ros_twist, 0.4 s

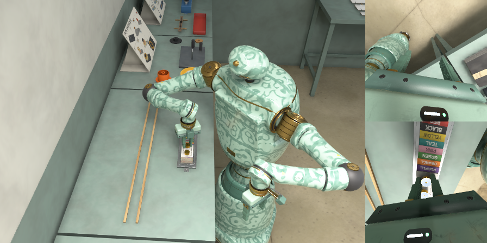R 322 -129 75, 0 0 -100, -95 32 0, 23. L 400 369 162, 0 0 -100, 100 0 0, 73. Base. Camera 1103 860 1251, -47 -62 -64, -80 60 1

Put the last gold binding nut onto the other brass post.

right_twist: {linear: {x: -0.002, y: 0.001, z: 0.000}, angular: {x: 0.00, y: 0.00, z: -0.11}}
right_gripper: {position: 0.000}
left_twist: {linear: {x: 0.000, y: 0.000, z: 0.000}, angular: {x: 0.00, y: 0.00, z: 0.00}}
left_gripper: {position: 0.073}
cmd_vel: {linear: {x: 0.000, y: 0.000}, angular: {z: 0.000}}
